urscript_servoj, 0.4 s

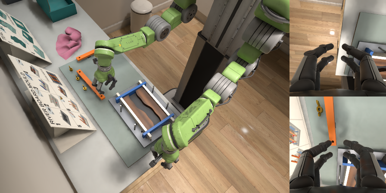R joints -2 -12 79 38 139 120 -41, 548 -180 914, 11 1 -99, -99 -4 -11, 29, tips 18 -23 147, 18 22 147, -18 23 147, -18 -23 146. L joints 9 -1 75 33 129 136 -145, 549 270 946, 0 0 -100, 8 -100 0, 20, tips 19 18 147, 18 -18 147, -18 -18 146, -18 17 146. Torso joints 738. Base. Camera 794 357 1789, -37 -37 -85, -78 62 7
servoj([-0.0356, -0.2181, 1.3758, 0.6584, 2.4270, 2.1001, -0.7199]) # right
rq_move(195) # right
set_thumb([0.018, -0.023, 0.147]) # right
set_index([0.018, 0.022, 0.147]) # right
set_middle([-0.018, 0.023, 0.147]) # right
set_ring([-0.018, -0.023, 0.146]) # right
servoj([0.1525, -0.0105, 1.3036, 0.5738, 2.2503, 2.3733, -2.5313]) # left
rq_move(215) # left
set_thumb([0.019, 0.018, 0.147]) # left
set_index([0.018, -0.018, 0.147]) # left
set_middle([-0.018, -0.018, 0.146]) # left
set_ring([-0.018, 0.017, 0.146]) # left
set_torso([0.738])
set_base([0.000, 0.000, 0.0000])

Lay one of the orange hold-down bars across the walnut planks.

servoj([0.1466, 0.0926, 1.1608, 0.4398, 2.4522, 2.0598, -0.9048]) # right
rq_move(193) # right
set_thumb([0.019, -0.023, 0.147]) # right
set_index([0.018, 0.024, 0.147]) # right
set_ring([-0.018, -0.023, 0.147]) # right
servoj([0.1529, -0.0121, 1.3059, 0.5739, 2.2489, 2.3746, -2.5328]) # left
set_thumb([0.019, 0.018, 0.146]) # left
set_ring([-0.018, 0.018, 0.146]) # left
set_base([0.000, 0.000, -0.0001])
